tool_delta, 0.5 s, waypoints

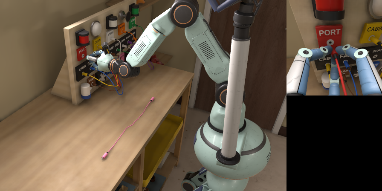R -232 613 1228, -78 10 62, 58 49 65, 7, tips 0 -13 144, 9 6 143, -9 6 144. Base. Camera 877, 2 56 83, 100 -4 0

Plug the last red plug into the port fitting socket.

R499495520500501501523t500527481i465482467m534482468 B500500500
